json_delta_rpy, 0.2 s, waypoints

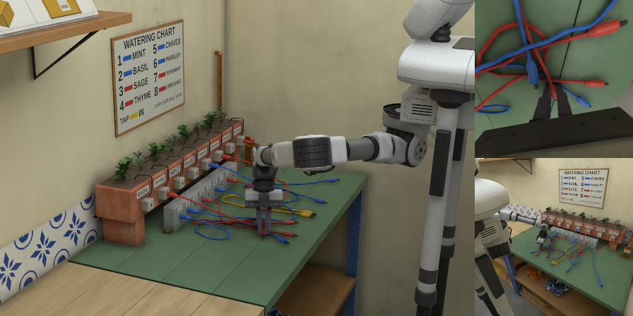R 616 111 19, -10 20 -97, -91 -41 1, 13. Base. Camera -127 1947 928, 39 -86 -33, -91 -41 1

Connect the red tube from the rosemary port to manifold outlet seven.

{"arm": {"position": {"x": 3.6, "y": -4.4, "z": 18.5}, "rotation": {"roll": 0.0, "pitch": 0.0, "yaw": -1.5}, "grip": 0.00}, "base": {"forward": 0.1, "left": 0.0, "turn_left": 0.0}}
